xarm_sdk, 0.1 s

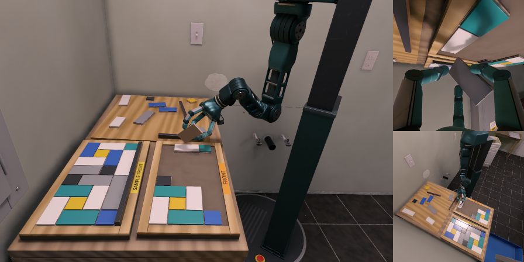R 283 336 108, 33 72 -61, -67 63 39, 50, tips 0 -31 151, 30 18 152, -29 17 152. Base. Camera -156 1027 565, 45 -75 -49, -84 -54 6
arm.set_servo_cartesian([282.6, 336.4, 107.6, 147.4, 43.8, -157.3])
arm.set_gripper_position(287)
arm.move_thumb(0.0, -30.6, 150.7)
arm.move_index(30.5, 17.6, 152.2)
arm.move_middle(-29.3, 16.9, 152.1)
base.move(0.0, 0.0, 0.0)

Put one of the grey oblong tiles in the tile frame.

arm.set_servo_cartesian([274.3, 351.2, 108.0, 157.8, 45.2, -143.1])
arm.set_gripper_position(203)
arm.move_thumb(0.0, -31.2, 151.4)
arm.move_index(23.4, 13.5, 150.2)
arm.move_middle(-22.8, 13.2, 150.3)
base.move(-0.1, 0.0, 0.0)
